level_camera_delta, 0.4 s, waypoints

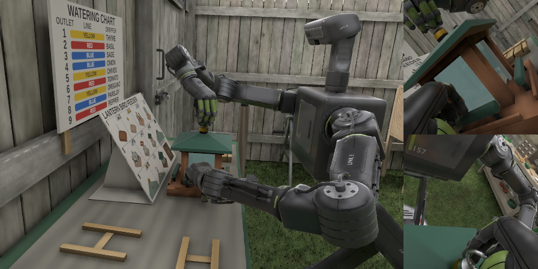R 19 219 977, 3 100 -2, 76 -3 -65, 17, tips 15 30 124, 21 61 125, 5 63 125, -12 56 122, -28 61 109. L 13 403 873, -16 82 55, 23 57 -79, 25, tips 16 -19 107, 16 -75 107, 6 -43 74, -10 -40 66, -21 -39 60. Base. Camera 1271, 1 26 97, 100 -4 0

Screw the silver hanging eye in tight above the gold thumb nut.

R500500499501565500485t503516495i499487496m500496499r500499500l500500500 L501512499498500499485t500500500i501512499m500500500r500501500l500500500 B500500500
